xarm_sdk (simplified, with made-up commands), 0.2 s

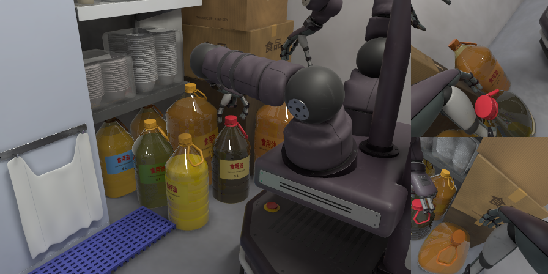R 449 -470 559, 0 0 -100, 99 -17 0, 114, tips 15 -24 137, 21 109 141, 4 109 141, -13 110 136, -28 111 118. L 593 -234 359, 2 0 -100, 42 91 1, 86, tips 15 9 139, 24 -91 140, 6 -91 140, -9 -33 67, -22 -32 61. Camera -244 869 912, 60 -68 -42, -75 -66 -2
right.set_servo_cartesian([449.4, -470.0, 559.1, -179.9, 0.0, 80.2])
right.set_gripper_position(850)
right.move_thumb(15.1, -24.4, 137.4)
right.move_index(21.0, 109.2, 140.6)
right.move_middle(4.0, 109.5, 140.5)
right.move_ring(-12.5, 110.0, 135.9)
right.move_little(-28.1, 111.1, 118.1)
left.set_servo_cartesian([593.1, -234.5, 358.6, 179.3, 1.2, 155.4])
left.set_gripper_position(637)
left.move_thumb(15.0, 9.3, 139.3)
left.move_index(23.8, -91.1, 140.5)
left.move_middle(6.2, -91.4, 140.4)
left.move_ring(-8.9, -32.8, 66.9)
left.move_little(-21.9, -32.0, 60.6)

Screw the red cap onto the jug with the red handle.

right.set_servo_cartesian([449.3, -470.0, 559.1, -180.0, 0.0, 80.2])
left.set_servo_cartesian([593.4, -234.4, 358.9, 179.3, 1.2, 155.5])
left.set_gripper_position(623)
left.move_thumb(15.2, 7.6, 139.4)
left.move_index(23.8, -91.9, 140.5)
left.move_middle(6.2, -91.6, 140.4)
left.move_ring(-8.9, -32.4, 69.6)
left.move_little(-22.0, -31.8, 61.7)
